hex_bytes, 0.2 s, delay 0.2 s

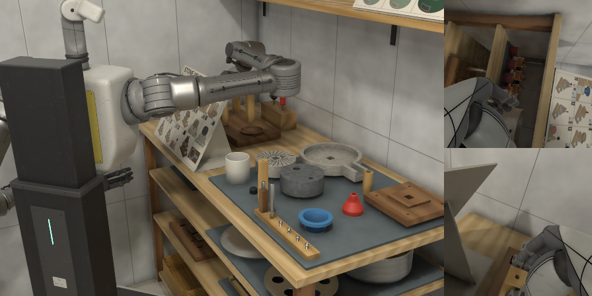R -13 577 1949, -26 96 -11, -41 -1 91, 23, tips 15 30 134, 26 68 136, 7 70 135, -11 46 61. L -403 771 1731, 86 -49 -10, -39 -53 -75, 104, tips 9 10 133, 25 -112 135, 6 -113 135, -11 -113 131. Base. Camera 1520, -1 37 93, 100 3 0

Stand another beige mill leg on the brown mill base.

7F880083A800800800EC3800800800800800800800800800800800800800800800800800800000800800800800800800800800800800800800800800800
